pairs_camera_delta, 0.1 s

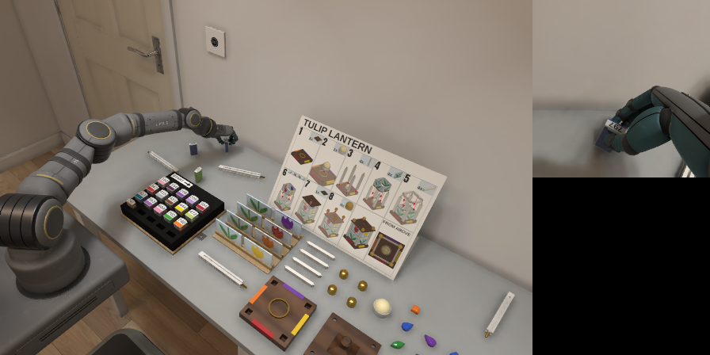R -144 -130 1340, -2 44 90, 98 -18 11, 13, tips 13 26 105, 18 52 106, 3 53 105. Base. Camera 1627, 5 -76 -65

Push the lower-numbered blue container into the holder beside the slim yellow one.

position x=-1 y=+0 z=+1 rotation rx=+0.1 ry=+0.0 rz=+0.0 grip=-13 thumb thumb_x=+0 thumb_y=+6 thumb_z=+0 index index_x=+0 index_y=-7 index_z=+0 middle middle_x=+0 middle_y=-5 middle_z=+0
